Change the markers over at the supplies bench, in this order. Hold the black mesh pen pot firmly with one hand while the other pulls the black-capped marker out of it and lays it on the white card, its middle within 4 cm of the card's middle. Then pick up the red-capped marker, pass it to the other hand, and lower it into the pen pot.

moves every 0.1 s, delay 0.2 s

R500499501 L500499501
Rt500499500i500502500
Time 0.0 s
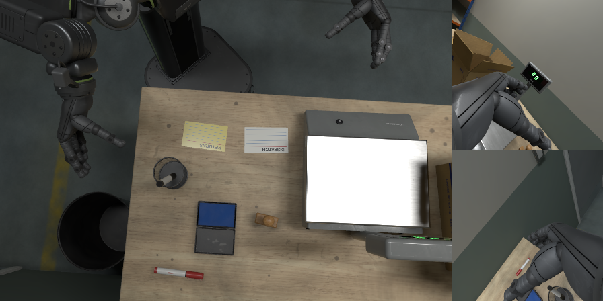C581 R446663273561537430421539452081t513490603i518589604m503590605r489590602l476588586e374649351 L561660324447517417416502554081t513510603i518411604m503411605r489410602l476412586e594704422

Rt500493497i500508496m500505498r500502499
Rt499487493i500515491m500512493r500508496l499504497
R499500502t500483488i500518487m500516489r500515490l499508494 L499500502
Rt499486489i500515489m500515489r500516489l498514487
Ri500511490m500510492r500510492l498515486
Rt501496496i500504496r500507494
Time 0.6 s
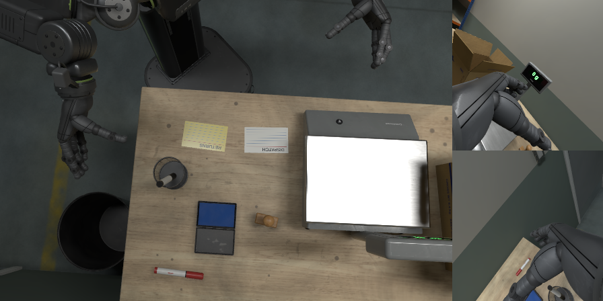C581 R446663273561537430421539452081t512475595i518604596m503603597r489601596l476592583e374649351 L561660324447517417416502554081t513510603i518411604m503411605r489410602l476412586e594704422

Rm500502498
Rr500503498l500502497
hold
Li501500500r500509501l500502501
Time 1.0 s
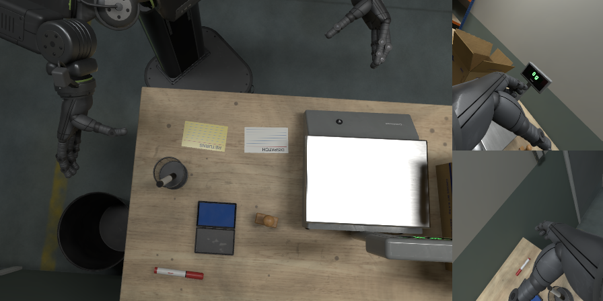C581 R446663273561537430421539452081t513469589i518610590m503610591r489610588l474605571e374649351 L561660324447517417416502554081t513510603i518411604m503411605r489410602l476412586e594704422

Lm501500500r500536496l502520506
Li502500500m502500500r502554473l505545497
Lr502544457l506551473
Lr502520462l503532461
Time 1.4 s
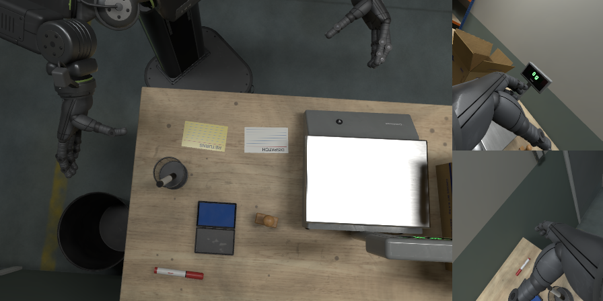C581 R446663273561537430421539452081t513469589i518610590m503610591r489611588l475603572e374649351 L561660324447517417416502554081t513510603i519411604m504411605r490447596l478435591e594704422

Ll501510471
Ll501500488
Ri500499501r500499501l500500499 Li500501500r500499496l501500495
R500500499499499500500t500504504i500494504m500495504r500495504l501495505 L497501499t500494501i500509501m500506500
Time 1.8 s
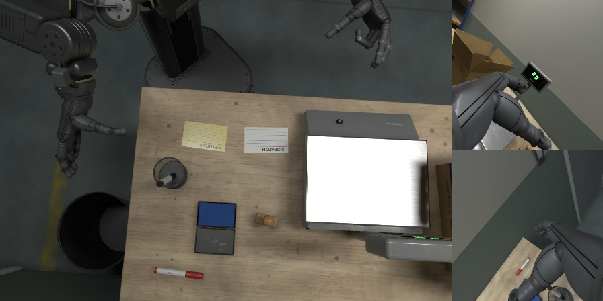C581 R446663273561537430421539452081t513469589i518610590m503610591r489611588l475604572e374649351 L561660324447517417416502554081t513511603i520411604m505411605r491467559l482468554e594704422

R500503496499497501500i500494504r500494504 L493504497501502499500t500489501i500514501m500512500
R501507489498494501500i500495504m500495504r500494504 L485511492503504498500t500489501i500514500m500512500
R501512482497490502500t499503502i500497503m500495504r500495504 L476517486504506497500t500488500i500512500m500512500
R502517475495486502500t499502502i500497503l500502498 L466525480506508497500t500488500i500512500m500512500
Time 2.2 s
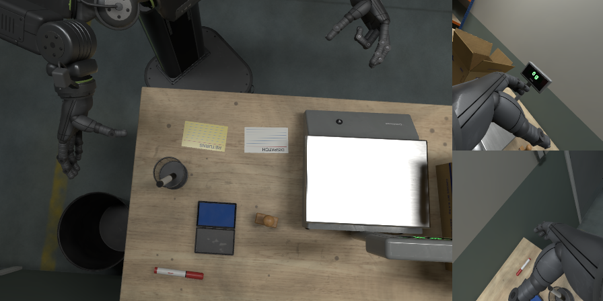C581 R446663272562537431422538450081t513472592i518605594m503606594r489606591l476597578e374651350 L560661324446518418417502555070t513503604i520423605m505419605r492466556l482468551e593704421

R502522470494483503500t500503502 L459530475507509496500t500488500i500505500m500512500
R502526469494481504500t500503502 L455534473508510495500t500495500i500505500m500505500
R502530471493480504500i500497501m500498501 L453535472508511495500t500496500m500504500
R502534475493480504500t500509505i500494503m500496502 L453535473508511495500t500501500i501500500m500501500
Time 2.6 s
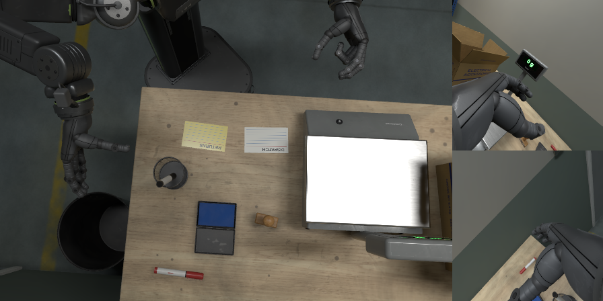C581 R448669263572536440431533436081t513475595i518601597m503602598r489602595l477597579e371658345 L548670317439525425422501563043t513489605i520434605m505433605r492466556l482468550e591706411

R501537480493480504500t500501501i500499500m500499500 L453535473508511495500t501488498i500505499m500507498r500500499l500499499
R501541485493480504500i500503499m500501500 L453535473508511495500t500498500i500501500m500501500r500500499
R500545489493480504500t500497498i500504498m500502499 L453536473508511495500t500490498i499505499m500505499l500500499
R501549494493480504500 L453535473508511495500t499503501i500498501m500498501r500500501l500500501
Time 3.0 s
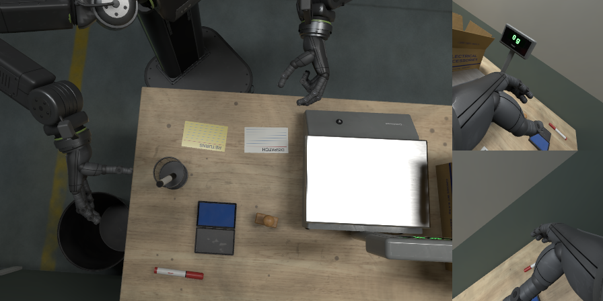C581 R449683254584535459449524417081t513479597i518599598m503600598r489602595l477598578e369664343 L530685306431537437432498573031t513482604i520438605m505438604r492466555l482467550e585709399

R500552499494481504500 L453535472508511495500r500500501l500500501
R501554505494481504500 L453535472508511495500
R500555510494481504500 L453535472508511495500t500502500i500499500
R500555514494481504500 L453536472508511495500
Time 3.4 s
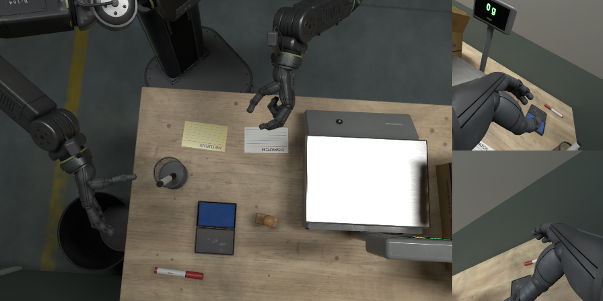C581 R449698252590536474467516407081t513478596i518601597m503601598r489602595l477598578e368669341 L515696297427546449441495581034t512484605i520437606m505437605r492466556l482467550e577710386

R500555519494482504500 L453535472508511495500
R500554522494483504500 L453535472508511495500
R501554526495483504500e499519494 L453535472508511495500e464490467
R500551526495484504500e501513492 L456533474508510495500e466481469
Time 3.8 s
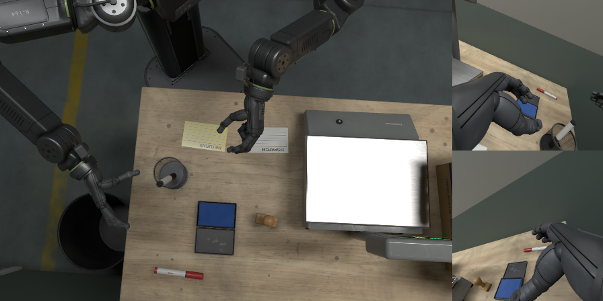C581 R449720258592539493490506401081t513478596i518601597m503601598r489602595l476598578e367678339 L497710286424555466453489588036t512485604i520436606m505437605r492466556l482467550e567710375

R500546525496486503500 L460530477507509496500e469471471
R500536520497489503500 L469523481505507497500e474471477
R501526516498492502500 L478516487503505498500e480474483
R501515510 L488509492502503499500e486482489
